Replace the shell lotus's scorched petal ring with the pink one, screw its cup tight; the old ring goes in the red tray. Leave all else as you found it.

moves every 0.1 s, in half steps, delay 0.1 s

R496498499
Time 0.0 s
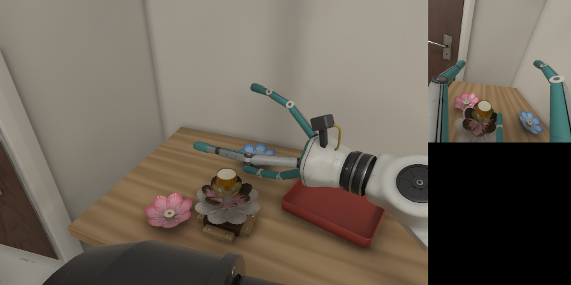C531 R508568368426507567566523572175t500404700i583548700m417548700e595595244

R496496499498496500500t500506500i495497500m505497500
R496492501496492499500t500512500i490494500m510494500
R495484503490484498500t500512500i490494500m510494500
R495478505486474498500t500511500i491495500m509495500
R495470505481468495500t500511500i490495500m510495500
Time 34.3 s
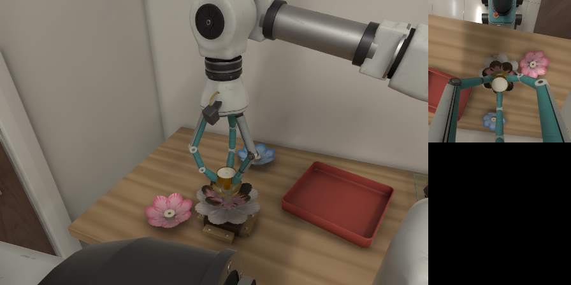C531 R503589366500600500430500572034t500477699i520512699m479512699e580533326

Ri501501500m499500500
Rt500498500i501501500m499500500
Rt500498500i502501500m499500499
Rt500497500i502501500m498501500
Rt500498500
Ri502500500m499501500
R498498500500526500500t500499500i502500500
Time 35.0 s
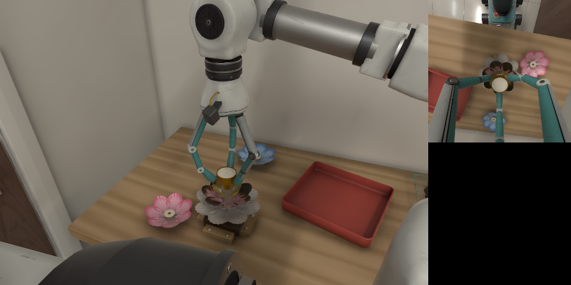C531 R503589365500600500430500572043t500472699i523514699m475514699e580533326

R498498500500568500500t500498501
R496498499500608500500i501501500
R496498497500630500500m499500500e501486496
R496496497500638500500
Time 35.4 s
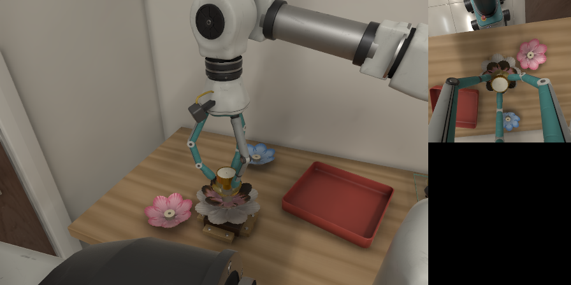C531 R503589366500600500462500592046t500470700i525515699m475514699e580533326

R496496497500640500500i501500500
R496498499500640500500
R496498499500640500500
R496498499500640498500
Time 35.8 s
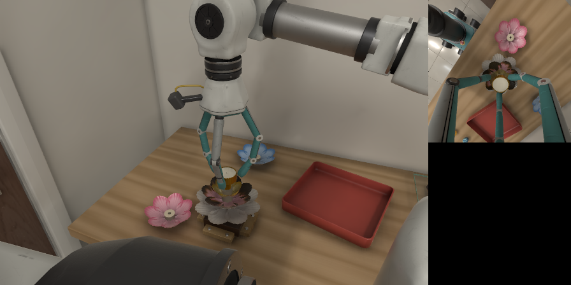C531 R503589365500600500537500593047t500470700i526515699m474514699e580530325

R496498499502640498500
R496498499502640500500
R498498500502640500500e505490495
R498498500500640500500
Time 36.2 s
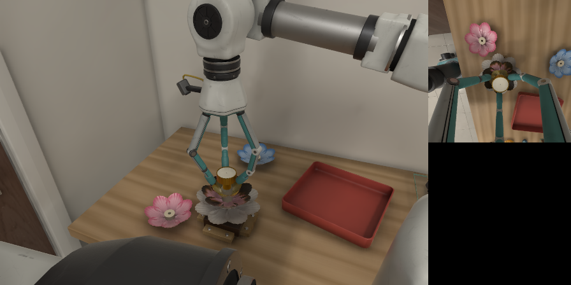C531 R503589366500600500592500540047t500470700i526515699m474514699e580529325

R498498500500640500500
R496498499500640500500
R498498500500640500500e503486494
R498498500500642500500
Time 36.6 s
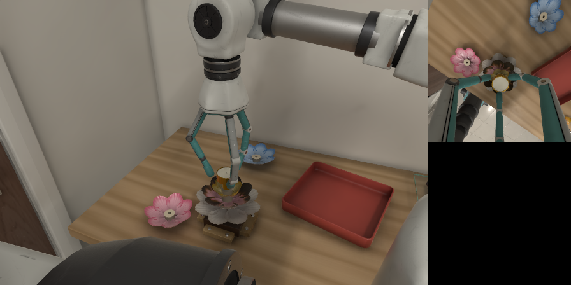C531 R503589366500600500593500464047t500470700i526515699m474514699e580527325

R498498500502642500500
R498498500502642500500
R498498498500640500500
R498498498500640500500e503486494
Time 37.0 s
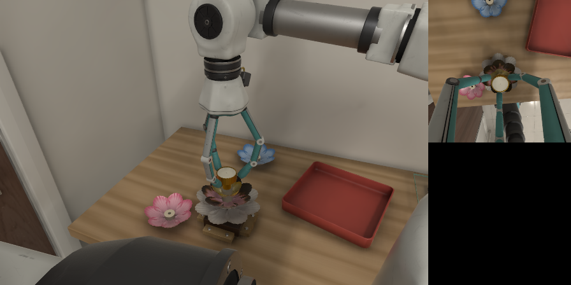C531 R503589366500600500540500408047t500470700i526515699m474514699e580525324

R498498498500640500500
R498498500500640500500
R498496500500640500500
R500498500500640500500e503480492
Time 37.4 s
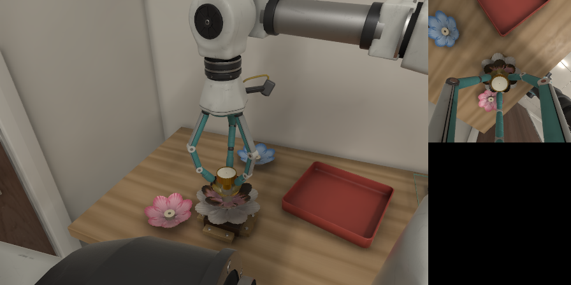C531 R503589366500600500464500407047t500470700i526515699m474514699e581522324

R498498498500640500500
R498498498500614500500
R498498498500572500500
hold
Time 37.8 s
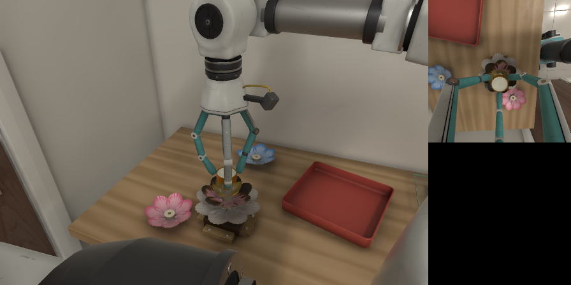C531 R503589366500600500412500453047t500470700i526515699m474514699e580519323

Rt500501500
Rt500505500i495498500m505498500
Rt500505500i491495500m509495500
Rt500505500m504498500
